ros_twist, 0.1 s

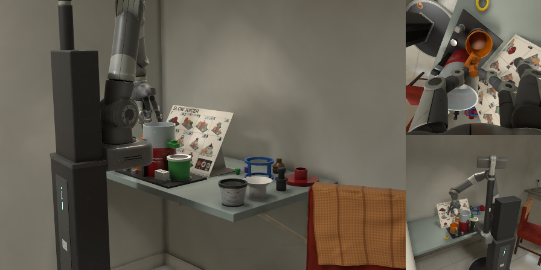R 338 315 961, 6 -10 -99, 79 61 -1, 13, tips 0 -19 175, 30 95 176, 0 17 177, -30 95 177. Base. Camera -757 -1759 1317, 55 82 -17, 83 -56 -1

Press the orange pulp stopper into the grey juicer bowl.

twist: {linear: {x: -0.002, y: 0.002, z: -0.027}, angular: {x: 0.00, y: 0.00, z: 0.00}}
gripper: {position: 0.000}
thumb: {thumb_x: 0.000, thumb_y: 0.000, thumb_z: 0.000}
index: {index_x: 0.000, index_y: 0.000, index_z: 0.000}
middle: {middle_x: 0.000, middle_y: 0.000, middle_z: 0.000}
ring: {ring_x: 0.000, ring_y: 0.000, ring_z: 0.000}
cmd_vel: {linear: {x: 0.000, y: 0.000}, angular: {z: 0.00}}
